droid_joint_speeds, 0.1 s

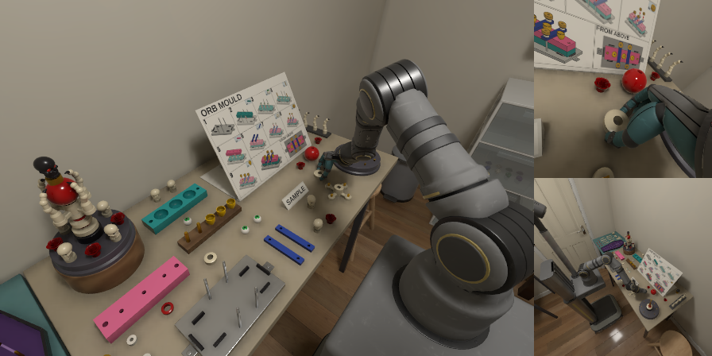R joints 24 56 -27 97 116 32 -88, 475 -320 813, 24 24 -94, 71 -71 0, 23, tips 13 14 105, 13 63 105, 5 37 61. Torso joints 579. Base. Camera 141 362 1400, 50 -59 -64, -76 -65 0

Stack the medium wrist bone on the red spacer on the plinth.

[-0.01, -0.09, -0.01, 0.04, -0.09, -0.01, 0.07, 0.91, 0.001, 0.021, -0.006, 0.002, -0.013, -0.003, 0.000, 0.000, -0.013, 0.000, 0.000, 0.000, 0.00]
